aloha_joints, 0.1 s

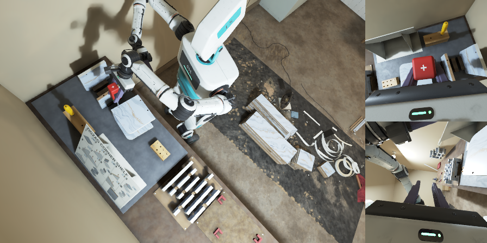R joints 115 69 -124 131 23 31 -26, 339 -23 365, 2 100 0, -1 0 -100, 40. L joints 119 1 -97 72 -86 88 -100, 552 -31 332, 43 7 -90, 17 -99 0, 42. Torso joints 388. Base. Camera 603 461 1317, -30 -22 -93, -88 44 18
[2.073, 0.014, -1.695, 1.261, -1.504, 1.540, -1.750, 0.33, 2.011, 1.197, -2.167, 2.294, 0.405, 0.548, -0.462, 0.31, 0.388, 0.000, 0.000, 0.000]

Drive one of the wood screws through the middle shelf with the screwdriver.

[2.073, 0.008, -1.694, 1.255, -1.504, 1.541, -1.750, 0.25, 2.010, 1.197, -2.166, 2.295, 0.405, 0.547, -0.462, 0.31, 0.389, 0.000, 0.000, 0.000]
